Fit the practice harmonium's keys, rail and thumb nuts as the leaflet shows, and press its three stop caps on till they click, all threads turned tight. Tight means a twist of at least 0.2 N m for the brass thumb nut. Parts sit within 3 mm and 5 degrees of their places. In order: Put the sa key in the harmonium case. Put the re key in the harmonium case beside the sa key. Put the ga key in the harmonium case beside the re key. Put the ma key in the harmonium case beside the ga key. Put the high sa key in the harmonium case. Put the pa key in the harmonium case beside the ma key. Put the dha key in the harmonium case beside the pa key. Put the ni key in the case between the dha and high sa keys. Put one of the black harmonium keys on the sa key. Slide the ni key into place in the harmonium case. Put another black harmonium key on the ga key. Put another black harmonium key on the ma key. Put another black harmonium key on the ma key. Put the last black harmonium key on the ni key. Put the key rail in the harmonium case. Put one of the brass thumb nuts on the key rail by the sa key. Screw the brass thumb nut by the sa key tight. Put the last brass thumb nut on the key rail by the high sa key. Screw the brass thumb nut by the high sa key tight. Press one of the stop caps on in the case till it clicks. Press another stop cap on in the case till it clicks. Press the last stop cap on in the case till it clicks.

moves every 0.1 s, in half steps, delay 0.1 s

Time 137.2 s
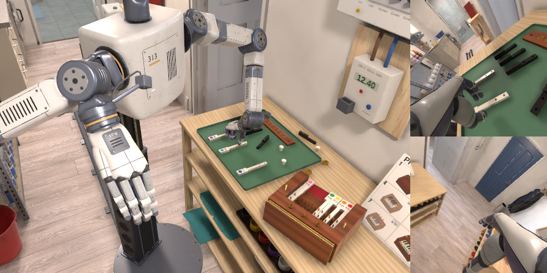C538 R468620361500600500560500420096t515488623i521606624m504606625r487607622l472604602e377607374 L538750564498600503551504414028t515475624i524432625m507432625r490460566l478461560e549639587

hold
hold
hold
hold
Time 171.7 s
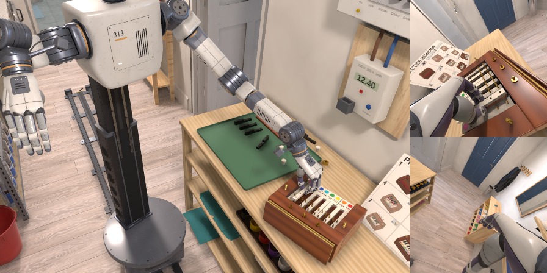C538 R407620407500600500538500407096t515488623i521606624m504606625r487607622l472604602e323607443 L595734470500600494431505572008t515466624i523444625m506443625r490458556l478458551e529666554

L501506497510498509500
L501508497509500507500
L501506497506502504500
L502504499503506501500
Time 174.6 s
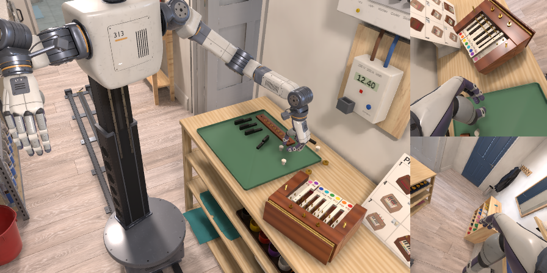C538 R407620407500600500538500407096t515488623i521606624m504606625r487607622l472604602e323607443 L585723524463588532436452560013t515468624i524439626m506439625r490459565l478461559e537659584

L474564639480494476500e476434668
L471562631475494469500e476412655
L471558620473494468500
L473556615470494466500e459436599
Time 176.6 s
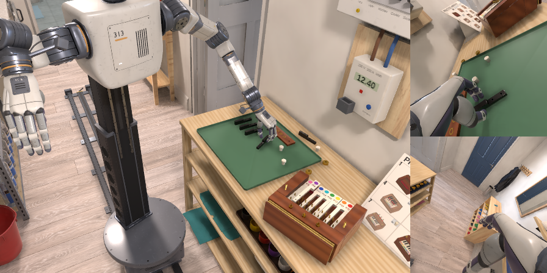C538 R407620407500600500538500407096t515488623i521606624m504606625r487607622l472604602e323607443 L575757577502600499421502561025t515473624i524434626m506433626r490459566l479461560e514650633

hold
L500500500
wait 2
Lt500494500i500506500m500506500
hold
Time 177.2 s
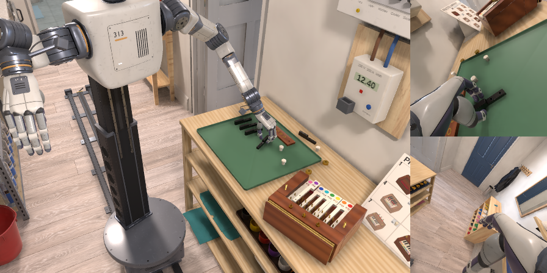C538 R407620407500600500538500407096t515488623i521606624m504606625r487607622l472604602e323607443 L575758577502600499421502561025t515473624i524434626m506433626r490459566l479461560e514651632

Li500507500m500506500
Lt500496500i500507500m500506500
Lt500496500i500507500m500506500
Lt500498500i499507499m500506499
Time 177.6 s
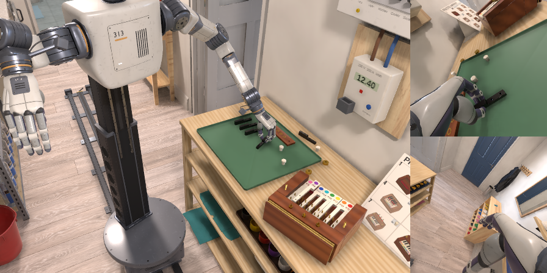C538 R407620407500600500538500407096t515488623i521606624m504606625r487607622l472604602e323607443 L575758577502600499421502561011t515467625i524442626m506441626r490459566l479461560e514651632

Lt500496499i499504499m500502499
Lt501488496i498505497m499504497r500500498l500500498
Lt502481494i498507497m499506497r500500497
Lt502481493i498508496m499507496l500500497
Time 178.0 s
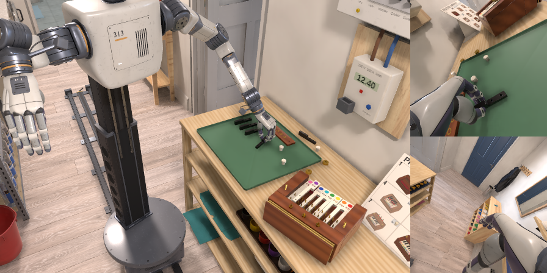C538 R407620407500600500538500407096t515488623i521606624m504606625r487607622l472604602e323607443 L575758577502600499421502561008t515467624i524444626m506443625r490459565l479461559e514651632

L500494500i498510497m500508497r500500497
L500486500m500509496r500500497l501499498
L500464500t502483494l501499498
L500434500r500500497l500499498
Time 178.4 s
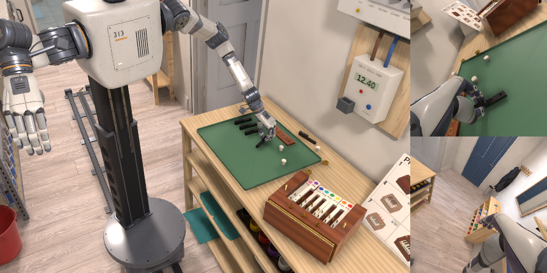C538 R407620407500600500538500407096t515488623i521606624m504606625r487607622l472604602e323607443 L575756577502600499421502561007t515465624i524444626m507443626r490460561l479460556e514650633

L501406502501498502500
L501384502i498510496r500500497l500500498
L499376498501500502500e514400535
L499372496r499499498l500499498e498408535
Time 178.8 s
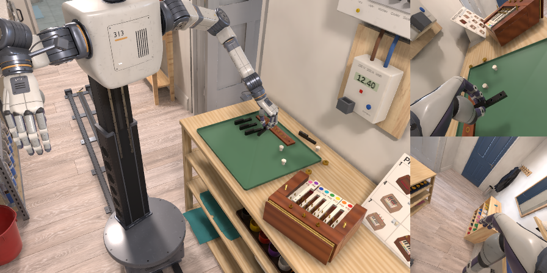C538 R407620407500600500538500407096t515488623i521606624m504606625r487607622l472604602e323607443 L575736577502600499420502561007t515466624i524444626m507443626r491460559l479460553e514637640

L500376496e477432535
L501388497501500502500e456472532
L500410500r500499499l500499499e452500525
L499444503501502502500e465510515
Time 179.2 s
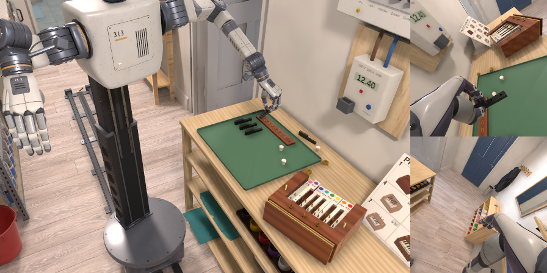C538 R407620407500600500538500407096t515488623i521606624m504606625r487607622l472604602e323607443 L575711576501600500420501561007t515466624i524444626m507443626r490459557l478458552e510624647

L501470502e481508507
L503488501
hold
hold
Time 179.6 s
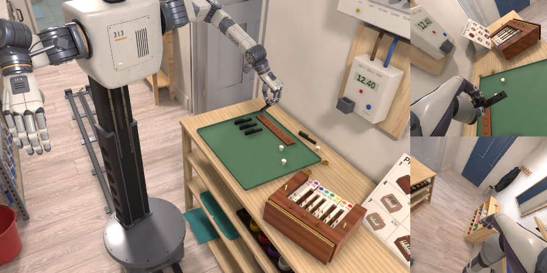C538 R407620407500600500538500407096t515488623i521606624m504606625r487607622l472604602e323607443 L575705577500600500421500561007t515466624i524444626m507443626r490458556l478458551e505625649

hold
hold
B505498504
B516495513
B531492523
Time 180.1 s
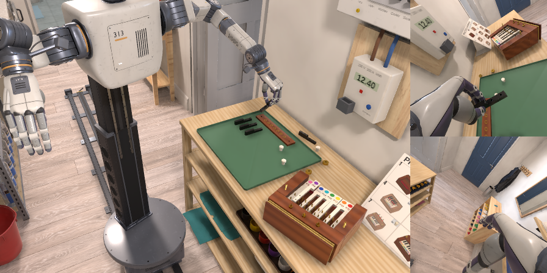C538 R408620407500600500538500408096t515488623i521606624m504606625r487607622l472604602e324607442 L574705577500600500421500561007t515466624i524444626m507443626r490458556l478458551e505625649

B543488533
B552484540
B557481544
B558478545
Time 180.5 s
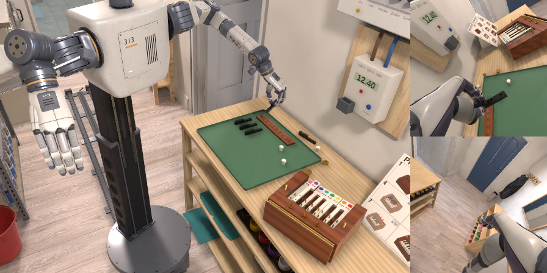C538 R432620388500600500547500412096t515488623i521606624m504606625r487607622l472604602e341607418 L580706575500600500415500552007t515466624i524444626m507443626r490458556l478458551e503625641

B555477543
B548478539
B539481533
B527486523
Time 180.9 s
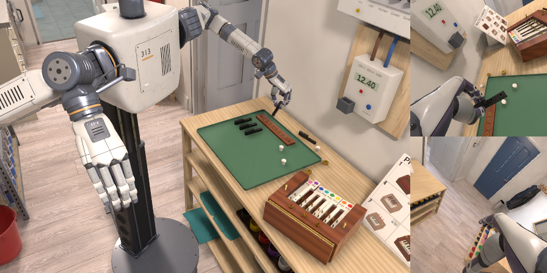C538 R461621367500600501558501419096t515488623i521606624m504606625r487607622l472604602e368607386 L584706571500600500409500542007t515466624i524444626m507443626r490458556l478458551e500625627

B514492513
hold
hold
Lt503483494r500499499
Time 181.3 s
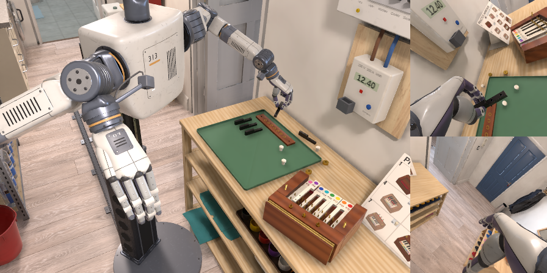C538 R468621363499600501561501421096t515488623i521606624m504606625r487607622l472604602e378607375 L585706571500600500408500538007t515466624i524444626m507443626r490458556l478458551e499625622

hold
hold
hold
hold
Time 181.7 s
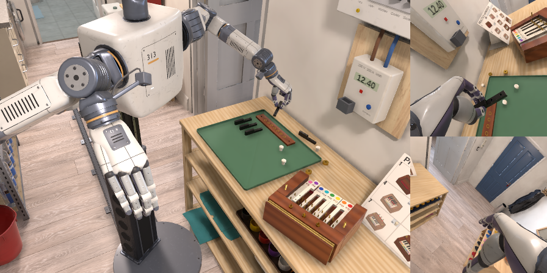C538 R468620363500600500561500420096t515488623i521606624m504606625r487607622l472604602e377607376 L585706571500600500408500538007t515466624i524444626m507443626r490457556l478458551e499625623

hold
hold
hold
B500500499
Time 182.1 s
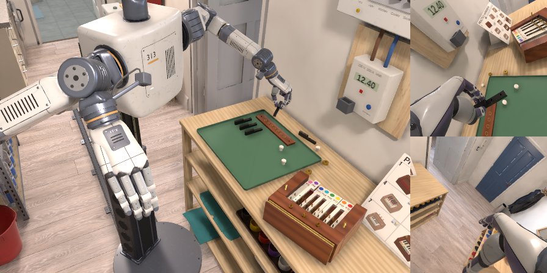C538 R467620364500600500561500420096t515488623i521606624m504606625r487607622l472604602e377607375 L585706571500600500408500538007t515466624i524444626m507443626r490457556l478458551e499625622

B501500490
B502500473
B502499454
B502498442
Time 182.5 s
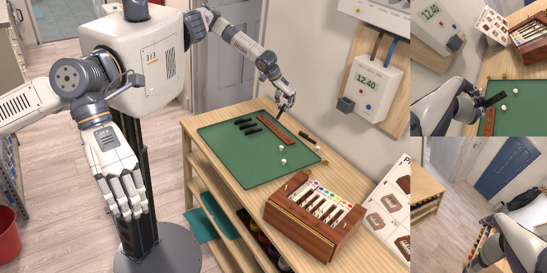C538 R461620362500600500556500417096t515488623i521606624m504606625r487607622l472604602e373607378 L589706564500600500410500543007t515466624i524444626m507443626r490457556l478458551e503625620

B503498438
B503499442
B503499452
B502499468
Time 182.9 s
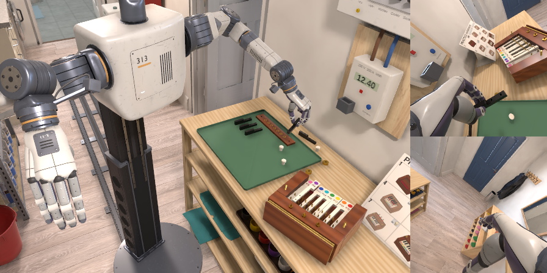C538 R436621359500600500541500409096t515488623i521606624m504606625r487607622l472604602e353607390 L597705535500600500419500558007t515466624i524444626m507443626r490457556l478458551e523625606

hold
hold
hold
hold
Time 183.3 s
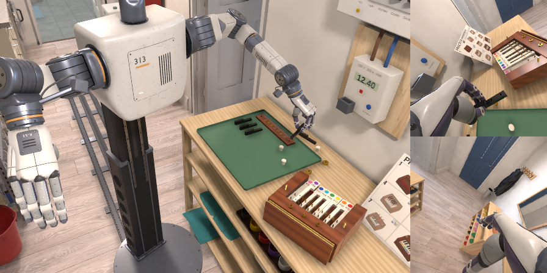C538 R431620359500600500538500407096t515488623i521606624m504606625r487607622l472604602e347607395 L599706529500600500421500561007t515466624i524444626m507443626r490457556l478458551e529625601

hold
hold
B500500506
B499501520
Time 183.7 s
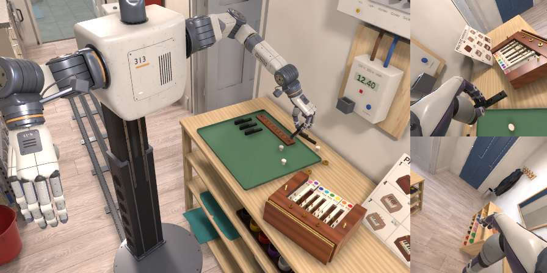C538 R432620359500600500538500407096t515488623i521606624m504606625r487607622l472604602e347607395 L599706530500600500421500561007t515466624i524444626m507443626r490457556l478458551e529625601

B499501538
B498500552
B498500560
B498501559
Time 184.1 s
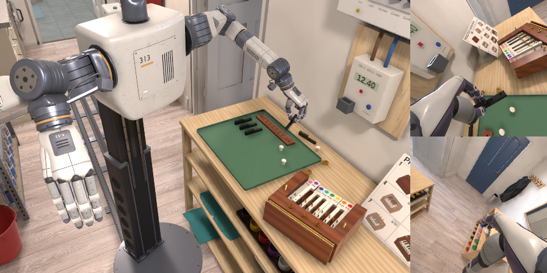C538 R448620360500600500549500413096t515488623i521606624m504606625r487607622l472604602e358607386 L594706549500600500414500551007t515466624i524444626m507443626r490457556l478458551e519625610

B499501551
B499500536
B500500516
hold
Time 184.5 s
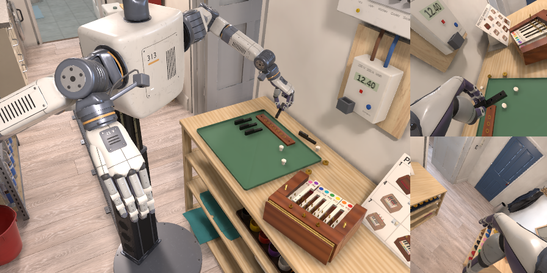C538 R467620363499600500560500420096t515488623i521606624m504606625r487607622l472604602e376607376 L586706569500600500408500539007t515466624i524444626m507443626r490457556l478458551e501625621

hold
hold
hold
hold
